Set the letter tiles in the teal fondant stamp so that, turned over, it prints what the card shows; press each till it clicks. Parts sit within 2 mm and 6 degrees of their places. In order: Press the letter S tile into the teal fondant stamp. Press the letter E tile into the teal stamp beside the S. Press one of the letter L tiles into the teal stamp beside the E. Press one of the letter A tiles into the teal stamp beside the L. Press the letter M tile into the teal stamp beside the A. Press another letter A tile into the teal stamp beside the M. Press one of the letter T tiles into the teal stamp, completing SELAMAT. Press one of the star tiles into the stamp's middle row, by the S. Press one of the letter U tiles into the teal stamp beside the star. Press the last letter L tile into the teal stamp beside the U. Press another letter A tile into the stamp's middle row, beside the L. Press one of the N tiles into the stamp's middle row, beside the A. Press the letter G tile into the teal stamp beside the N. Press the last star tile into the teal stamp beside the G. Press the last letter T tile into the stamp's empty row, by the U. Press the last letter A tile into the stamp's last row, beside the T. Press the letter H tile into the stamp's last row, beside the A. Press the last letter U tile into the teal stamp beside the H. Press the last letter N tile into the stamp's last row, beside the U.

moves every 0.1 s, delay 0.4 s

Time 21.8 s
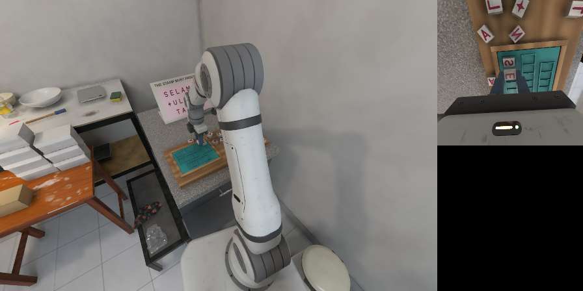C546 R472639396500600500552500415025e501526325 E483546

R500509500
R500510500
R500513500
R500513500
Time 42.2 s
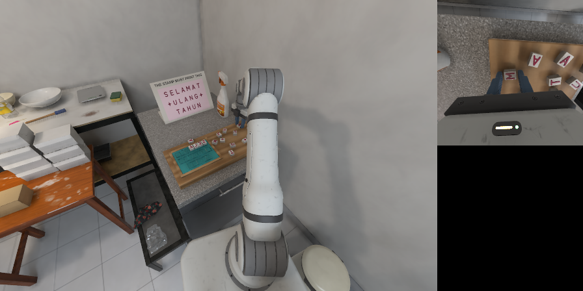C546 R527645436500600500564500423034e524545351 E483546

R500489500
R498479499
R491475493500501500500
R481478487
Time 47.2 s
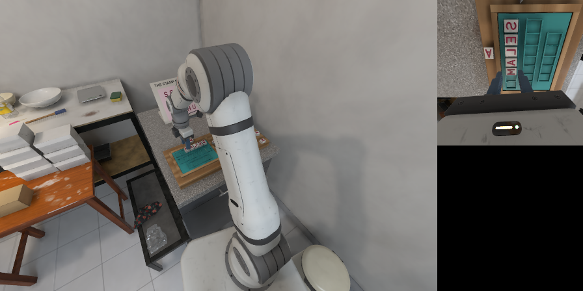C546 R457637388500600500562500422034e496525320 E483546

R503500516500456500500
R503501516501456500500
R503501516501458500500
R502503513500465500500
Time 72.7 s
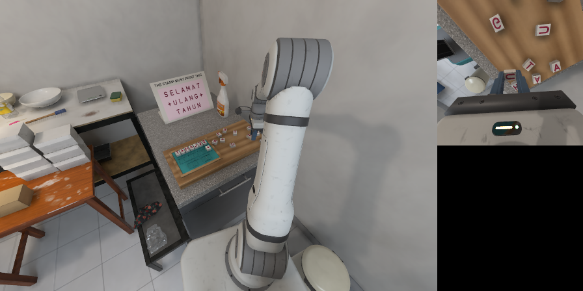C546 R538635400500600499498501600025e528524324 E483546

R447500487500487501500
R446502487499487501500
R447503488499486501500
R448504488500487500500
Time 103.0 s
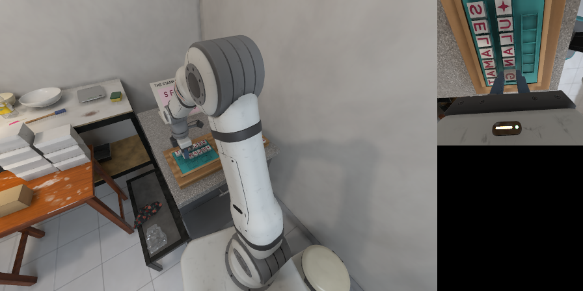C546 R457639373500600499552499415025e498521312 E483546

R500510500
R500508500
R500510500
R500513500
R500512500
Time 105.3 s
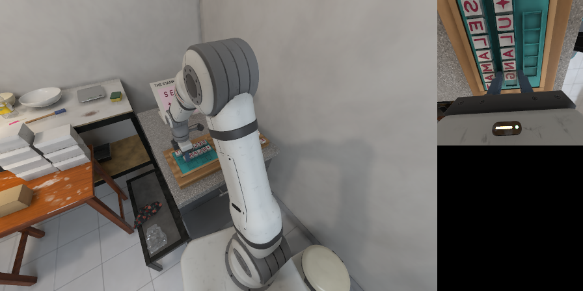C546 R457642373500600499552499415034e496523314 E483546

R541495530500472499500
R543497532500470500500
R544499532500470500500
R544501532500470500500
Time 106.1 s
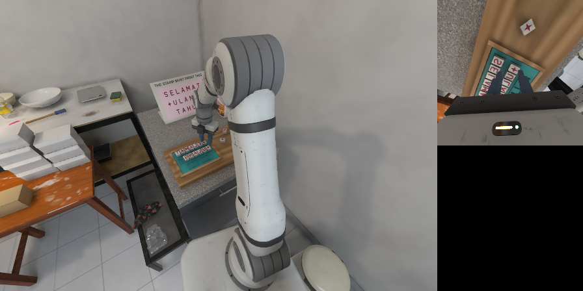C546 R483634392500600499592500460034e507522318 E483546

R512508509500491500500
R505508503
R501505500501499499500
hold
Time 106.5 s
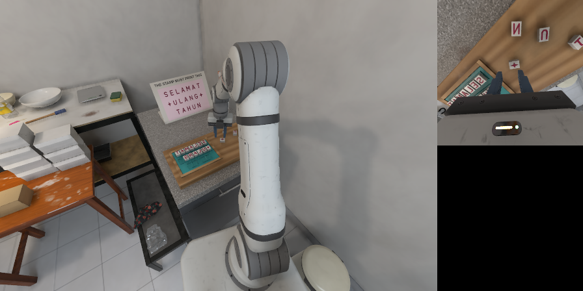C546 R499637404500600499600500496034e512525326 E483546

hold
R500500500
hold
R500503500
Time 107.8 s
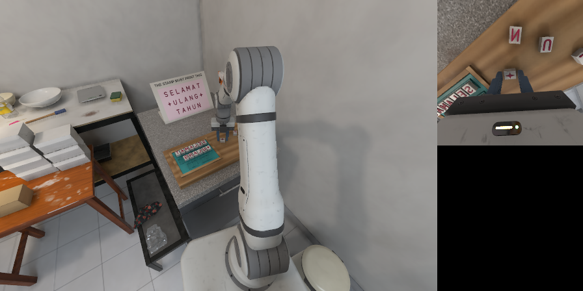C546 R501645405501600500600499502034e513529332 E483546

hold
hold
R500494500
R500483500
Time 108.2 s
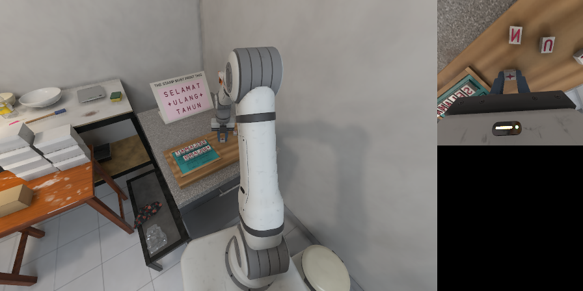C546 R501645406501600500600499502025e513529332 E483546

R495476496500503500500
R487475490500508500500
R475480482500515500500
R462487472500523500500
R454494466500528501500
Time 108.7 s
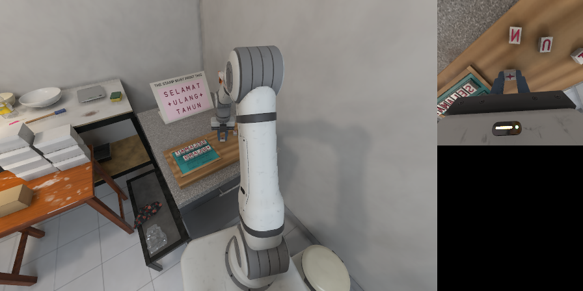C546 R501642405501600500600499502025e513528331 E483546

R451497465500529501500
R452499465499530501500
R452501465499530501500
R452503465499529501500
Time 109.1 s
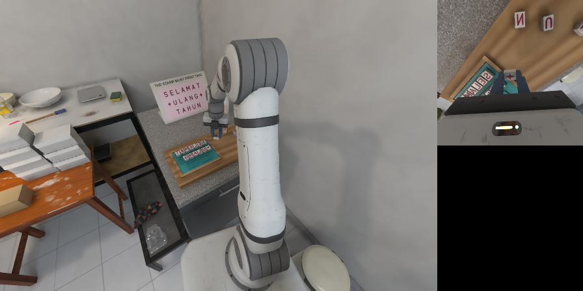C546 R491634398501600500598499480025e510523322 E483546

R454505467500528500500
R462507473500523500500
R473509481499516501500
R486509490499509501500
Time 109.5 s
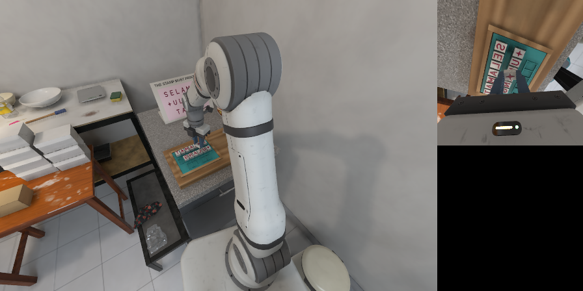C546 R470633383501600500580499439025e503521314 E483546

R495508496500504501500
R499506499
hold
hold
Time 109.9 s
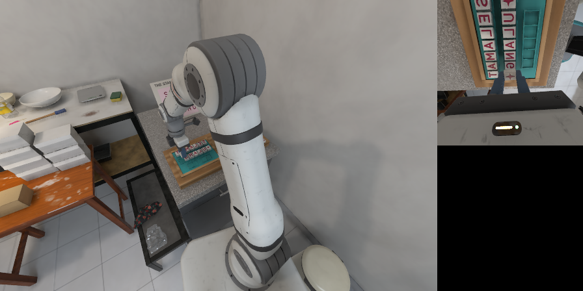C546 R454636371501600499555499417025e497521311 E483546

hold
R500505500
R499510500
R499511500
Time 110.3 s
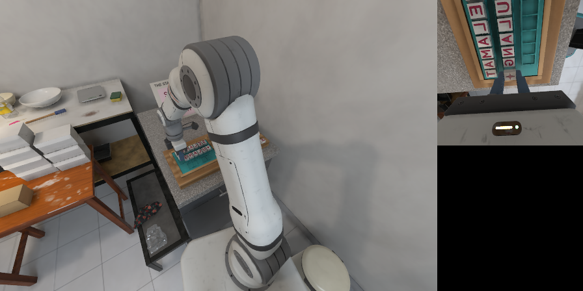C546 R452639370500600499552499415025e496521311 E483546

R500509500
R500510500
R500513500
R500511500
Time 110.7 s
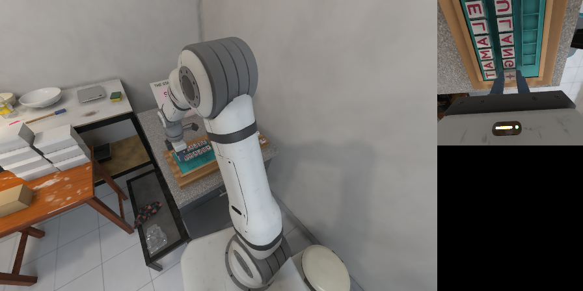C546 R452641370500600499552499415025e495522312 E483546

hold
R500506500
R500502500
hold
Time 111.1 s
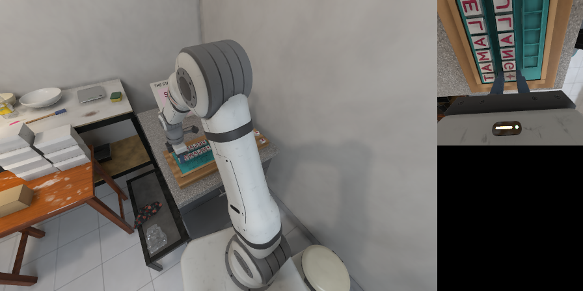C546 R452644371500600500552500415025e493523315 E483546

R500501500
hold
hold
R500501500500500500510
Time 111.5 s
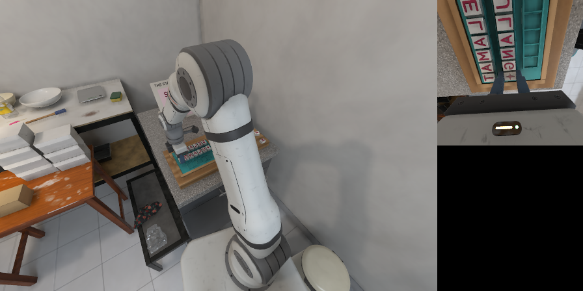C546 R452643370500600499552499415025e494523314 E483546

R500501500500500500509
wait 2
R500494500
R500484500
R505480502
R514483506500499500500
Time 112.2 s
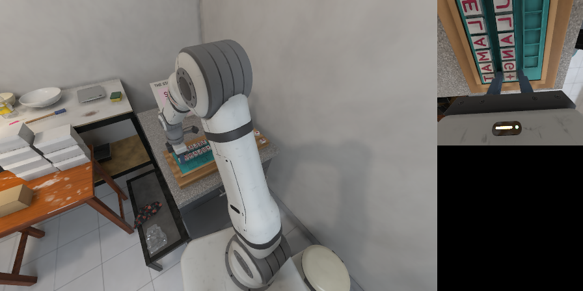C546 R452644370500600500552499415034e494523314 E483546

R527489513500497500500
R541493521500496500500
R550495525500496500500
R552496526500496499500
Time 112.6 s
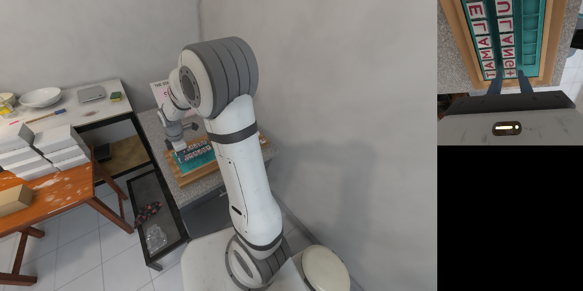C546 R453639371500600500552500415034e496521311 E483546

R552497526500496499500
R552498526500495499500
R552499526500495500500
R552499526500496500500
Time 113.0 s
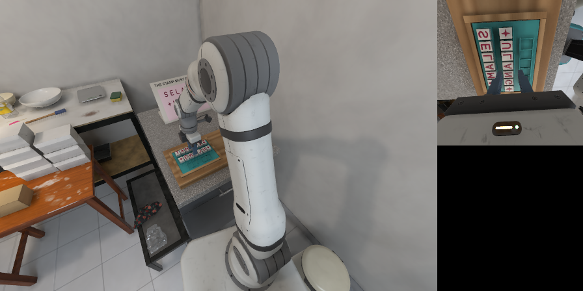C546 R469635379500600499556500417034e503520312 E483546

R552500526501496499500
R552501526501495499500
R552502525500495499500
R552503526500496499500
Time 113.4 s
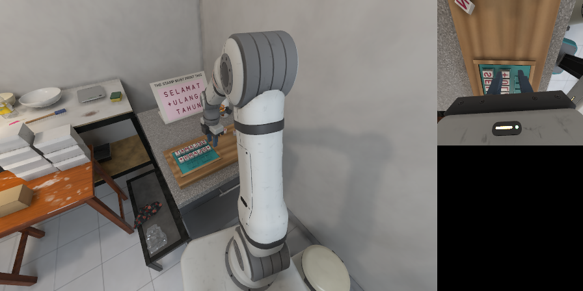C546 R491634390500600499562499421034e511520316 E483546

R550504526500496499500
R549504525500496499500
R541505521501496499500
R528507514
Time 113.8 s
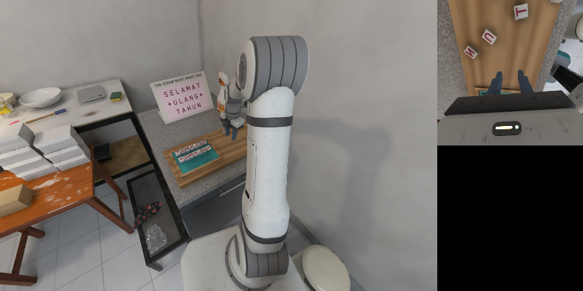C546 R514634401500600499567500426034e519523323 E483546

R515507507500499500500
R506507503
R501506501
hold
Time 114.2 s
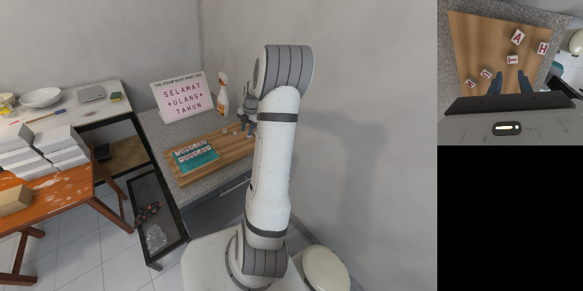C546 R534636411500600499571499430034e527528331 E483546

hold
hold
R500506500
R499512499
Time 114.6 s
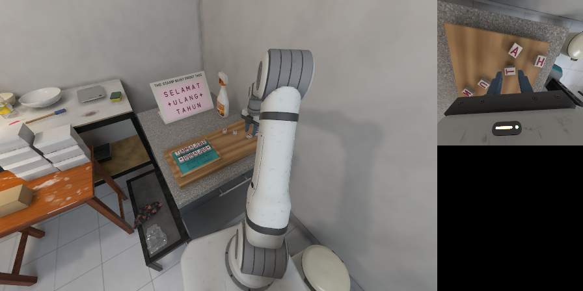C546 R538639413500600499572499431034e529531335 E483546

R500513499
R500511500
R500507500
R500503500
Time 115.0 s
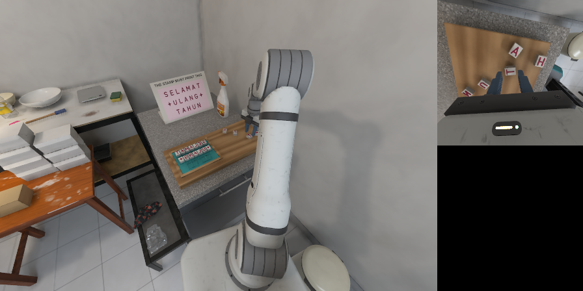C546 R538640413500600499572499431034e529531335 E483546

hold
R500500500501500500466
hold
hold
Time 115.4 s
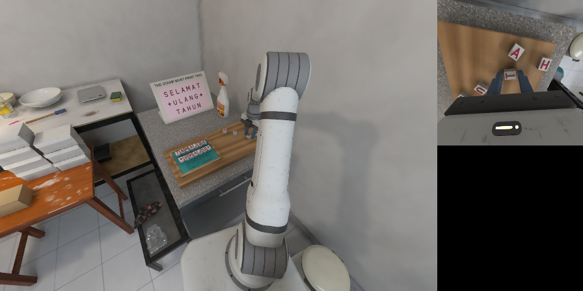C546 R538645413500600499572499431034e529532337 E483546

hold
hold
hold
R500498500
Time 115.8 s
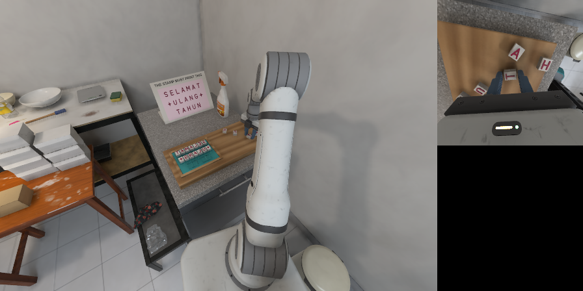C546 R538645413500600500572500431030e529532337 E483546

R500489500
R499479499
R492475494500501500500
R483477488499502500500
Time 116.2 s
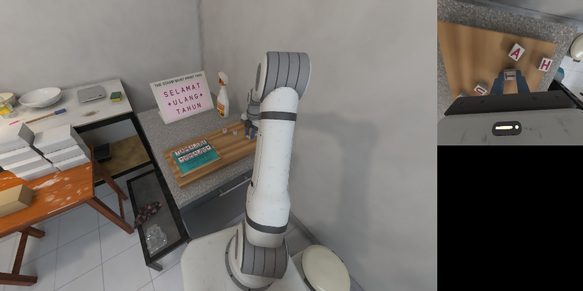C546 R538645413500600500572500431025e529532337 E483546

R470484479499504500500
R461491473500505500500
R456495470500506500500
R456497469500506500500
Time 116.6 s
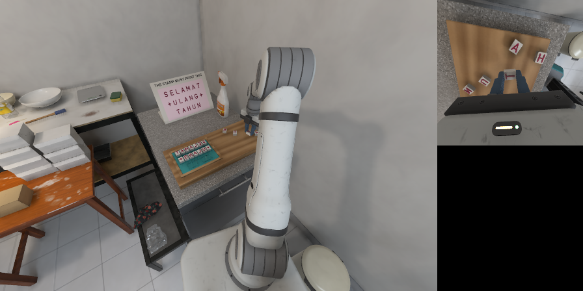C546 R536637411500600500571500430025e528529333 E483546

R456499470500506501500
R456500470499506501500
R456501470499506500500
R456503470500506500500
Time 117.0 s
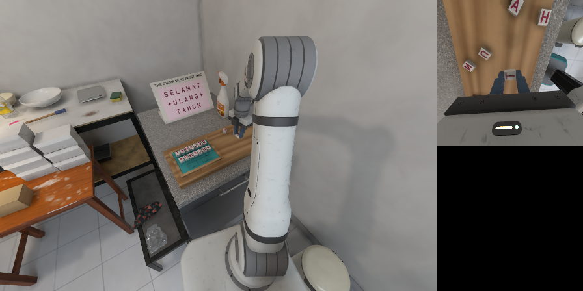C546 R519633400501600500565499424025e522523323 E483546

R458504471500506501500
R461505473500505501500
R471508480499504501500
R482509488
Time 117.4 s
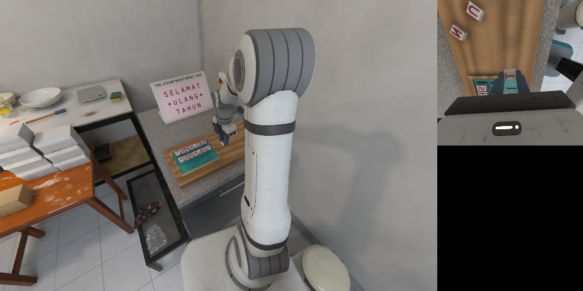C546 R500633387501600500558499419025e515519314 E483546

R492509495
R497507498
hold
hold
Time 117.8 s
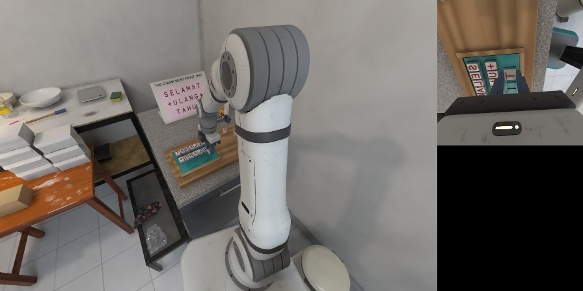C546 R485636377501600499553499415025e510518309 E483546

hold
R500506500
R500511500500501500500
R500511500
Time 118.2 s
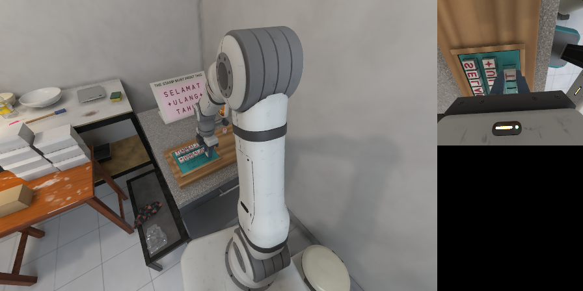C546 R484638376500600499553499415025e509518310 E483546

R500509500
R500511500
R500513500
R500512500
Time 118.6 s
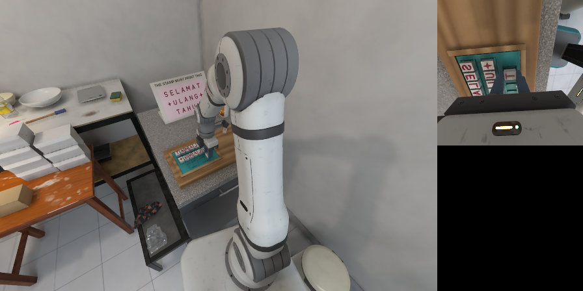C546 R484641376500600499552499414025e508519311 E483546

R500511500
R500507500
R500503500
R500502500500500500500
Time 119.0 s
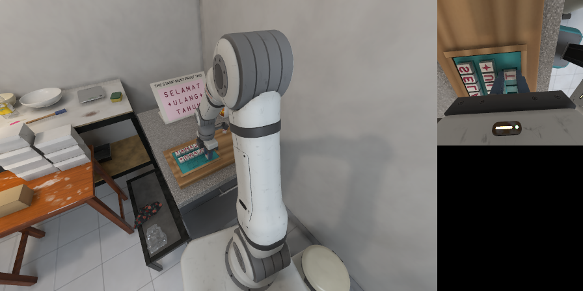C546 R484644377500600500552500414025e507520314 E483546

hold
hold
R500502500500500500510
R500502500500500500509
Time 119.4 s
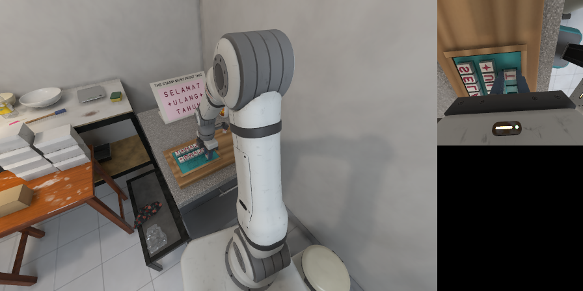C546 R484643376500600500552499414025e508519313 E483546

hold
hold
R500494500
R500484500
R504479503500497500500
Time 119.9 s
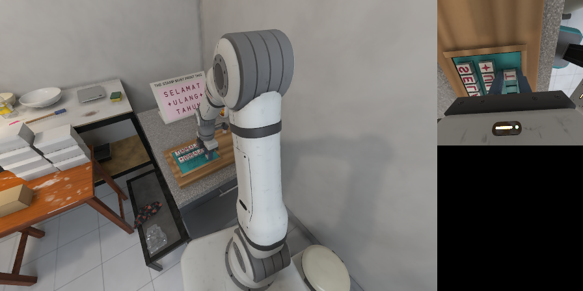C546 R484644376500600500552499414034e508519313 E483546

R512482507500493500500
R524488515500488500500
R536493524500483500500
R544496528499479500500
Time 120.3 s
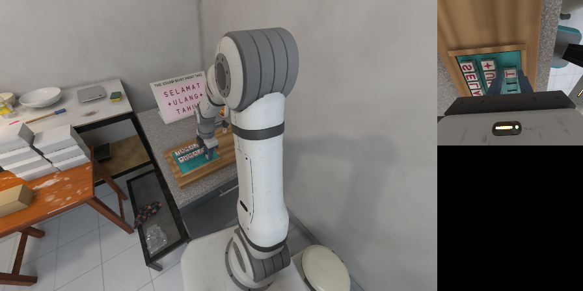C546 R484640376500600500552500415034e508519311 E483546

R546496530500477499500
R545497530500477499500
R545498530500477499500
R546499530500477500500
